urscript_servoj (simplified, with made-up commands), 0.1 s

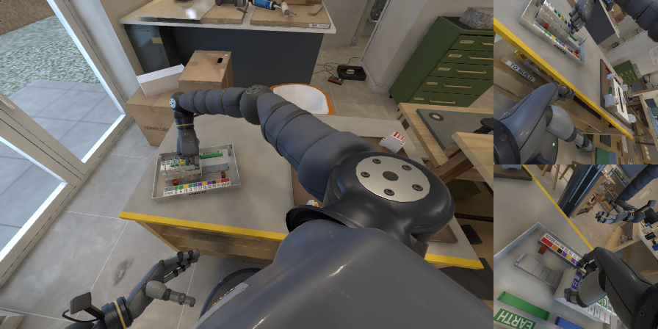R joints 78 24 -99 43 122 -95 -131, 562 -211 72, 1 1 -100, -84 54 0, 29, tips 15 16 124, 15 75 125, 7 45 63, -11 43 56, -22 42 50. L joints -20 19 -13 127 75 -76 35, 236 9 116, -60 -78 -18, -77 49 42, 96, tips 15 12 123, 21 -106 124, 4 -106 125, -13 -107 122, -28 -104 102. Torso joints 672. Base. Head -43 53. Camera 104 -51 635, 44 -41 -79, -68 -73 0
right: servoj([1.3560, 0.4135, -1.7364, 0.7535, 2.1261, -1.6580, -2.2914])
right: rq_move(179)
right: set_thumb([0.015, 0.016, 0.124])
right: set_index([0.015, 0.075, 0.125])
right: set_middle([0.007, 0.045, 0.063])
right: set_ring([-0.011, 0.043, 0.056])
right: set_little([-0.022, 0.042, 0.050])
left: servoj([-0.3424, 0.3354, -0.2263, 2.2239, 1.3142, -1.3344, 0.6133])
left: rq_move(0)
left: set_thumb([0.015, 0.012, 0.123])
left: set_index([0.021, -0.106, 0.124])
left: set_middle([0.004, -0.106, 0.125])
left: set_ring([-0.013, -0.107, 0.122])
left: set_little([-0.028, -0.104, 0.102])
set_torso([0.672])
set_base([0.000, 0.000, 0.0000])
set_head([-0.7480, 0.9191])

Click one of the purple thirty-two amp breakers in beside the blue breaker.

right: servoj([1.3561, 0.4137, -1.7364, 0.7544, 2.1251, -1.6570, -2.2912])
right: rq_move(166)
right: set_thumb([0.015, 0.012, 0.124])
right: set_index([0.015, 0.078, 0.125])
right: set_ring([-0.011, 0.043, 0.055])
right: set_little([-0.022, 0.042, 0.051])
left: servoj([-0.3429, 0.3355, -0.2265, 2.2232, 1.3140, -1.3339, 0.6123])
set_base([0.000, 0.000, -0.0006])
set_head([-0.7465, 0.9190])
